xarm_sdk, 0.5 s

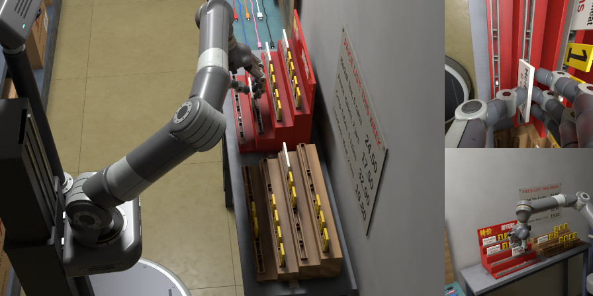R 507 353 130, 30 -2 -95, 95 -4 31, 1, tips 0 -1 171, 30 31 178, 0 24 180, -30 31 178. Camera 291 -1091 1448, 7 68 -73, 99 -12 -2
arm.set_servo_cartesian([507.1, 352.9, 129.6, 162.2, 0.3, 87.6])
arm.set_gripper_position(7)
arm.move_thumb(0.0, -0.8, 171.1)
arm.move_index(30.3, 30.7, 178.0)
arm.move_middle(0.0, 23.8, 180.2)
arm.move_ring(-30.3, 30.7, 178.0)

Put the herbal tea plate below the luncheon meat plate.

arm.set_servo_cartesian([525.1, 458.4, 137.2, 161.5, 0.2, 87.6])
arm.set_gripper_position(0)
arm.move_thumb(0.0, 0.9, 170.5)
arm.move_index(30.3, 30.9, 178.0)
arm.move_middle(0.0, 19.8, 179.0)
arm.move_ring(-30.3, 30.9, 178.0)
